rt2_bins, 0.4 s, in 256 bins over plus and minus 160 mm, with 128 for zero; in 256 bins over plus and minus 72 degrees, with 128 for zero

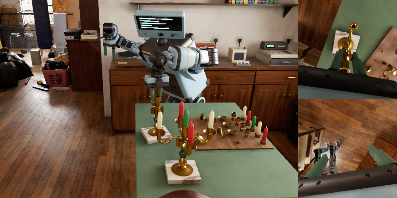R 320 -388 234, 0 0 -100, 0 -100 0, 110. L 553 439 199, -1 -5 -100, -93 37 -1, 26. Base. Camera 1361 1376 702, -58 -72 -38, -78 63 1

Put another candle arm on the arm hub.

0 128 128 128 128 128 128 0 77 137 128 129 128 123 194 128 128 128
